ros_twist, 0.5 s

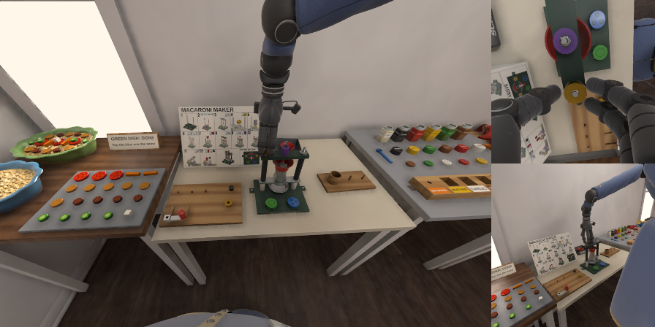R 615 1 245, 0 1 -100, -100 4 0, 32, tips 0 -28 177, 15 26 178, -15 27 178. Head 8 42. Camera 139 8 588, 74 10 -67, 14 -99 0

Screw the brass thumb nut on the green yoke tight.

twist: {linear: {x: -0.002, y: 0.005, z: -0.009}, angular: {x: -0.01, y: -0.01, z: 1.82}}
gripper: {position: 0.022}
thumb: {thumb_x: 0.000, thumb_y: 0.010, thumb_z: 0.000}
index: {index_x: 0.000, index_y: -0.008, index_z: -0.001}
middle: {middle_x: 0.000, middle_y: -0.011, middle_z: 0.001}
head: {pan: 0.00, tilt: 0.00}
